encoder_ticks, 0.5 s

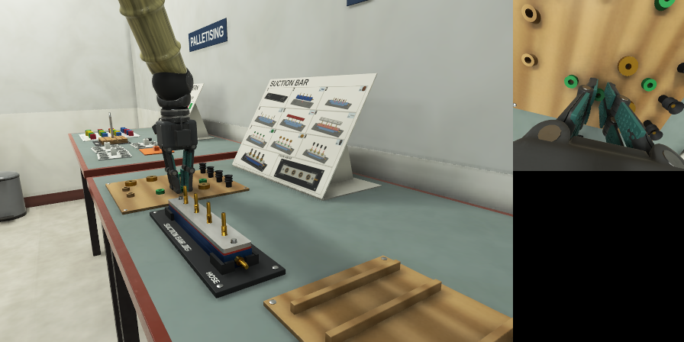R joints 130 -8 24 98 -24 -36 136, 727 53 805, 0 0 -100, 100 -9 0, 15. Torso joints 552. Camera 422 -679 1019, 57 79 -24, 81 -59 -2
3530,1962,2323,3158,1780,1638,3596,15,552

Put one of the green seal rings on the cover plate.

3579,1989,2333,3178,1790,1604,3579,0,552
